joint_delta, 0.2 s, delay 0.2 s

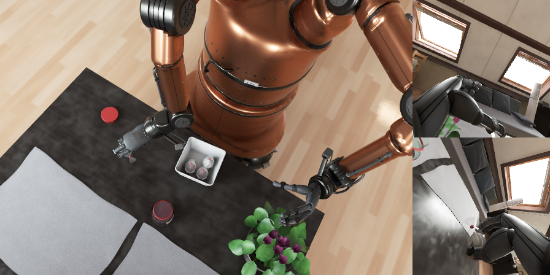R joints -4 85 -3 89 49 -67 -43, 553 -160 581, 17 -44 -88, 91 -28 32, 32, tips 13 15 105, 20 60 105, 5 60 105, -8 36 47. L joints 49 67 4 98 -75 -85 64, 500 280 764, 52 -86 -4, -79 -46 -40, 81, tips 13 10 103, 18 -89 104, 3 -89 105, -11 -90 102. Torso joints 7. Camera 822 146 1597, -39 -11 -91, -52 85 12

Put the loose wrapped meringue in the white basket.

R443542581533604372616485t500509499i500496499m500495499r500500500
